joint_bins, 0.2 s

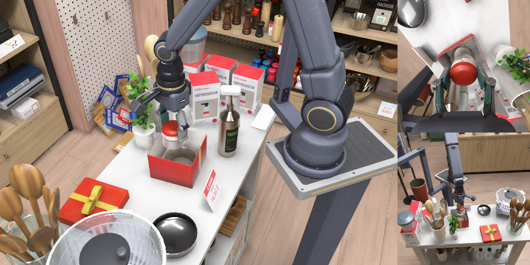R joints 50 20 11 126 -6 35 -58, 363 -210 150, 1 0 -100, 40 -91 0, 55. Camera 532 431 761, -25 -68 -69, -94 34 0

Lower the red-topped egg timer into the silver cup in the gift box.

134 129 128 133 127 123 117 112
